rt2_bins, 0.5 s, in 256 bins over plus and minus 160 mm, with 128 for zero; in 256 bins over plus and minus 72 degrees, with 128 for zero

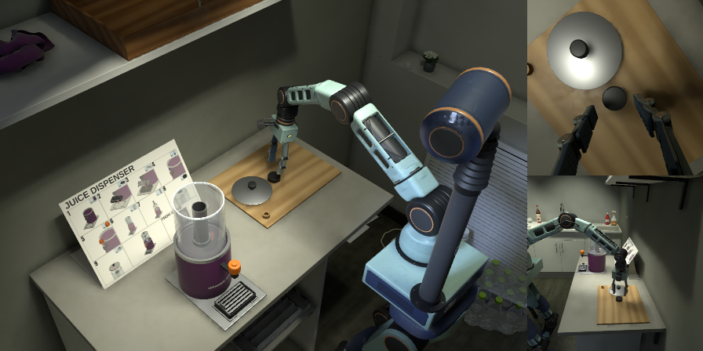R 663 -61 884, 4 13 -99, 94 -34 0, 63. Base. Camera -401 1051 2245, 52 -52 -68, -69 -72 2

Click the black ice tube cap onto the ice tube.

0 128 131 113 128 128 128 139 128 128 128
